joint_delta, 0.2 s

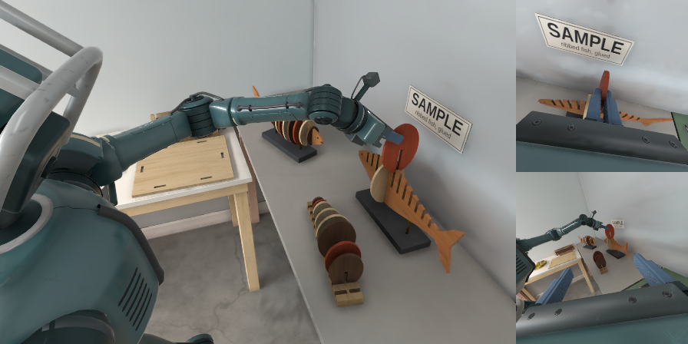R joints -11 48 57 107 -48 88 -45, 333 -407 316, 53 84 -8, 84 -53 -2, 110. L joints 86 27 -75 76 45 -58 -133, 720 125 259, 83 -12 -55, -15 -99 0, 7. Torso joints 298. Base. Camera 204 -372 681, 27 75 -60, 91 -40 -8

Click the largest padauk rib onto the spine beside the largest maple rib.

L468503490506467524523493 B500500500
